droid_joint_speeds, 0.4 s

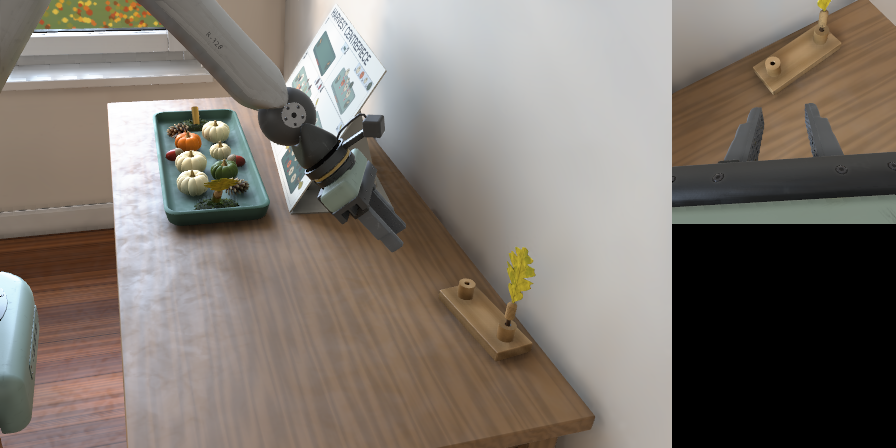R joints 50 35 -46 114 -2 1 37, -1 -604 116, -32 -64 -70, -90 44 1, 39. Torso joints 390. Camera -767 -252 635, 81 -28 -52, -29 -96 6

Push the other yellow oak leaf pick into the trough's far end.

[1.14, -0.05, 0.77, 0.06, -0.76, -0.97, -0.22, 0.65, 0.000]
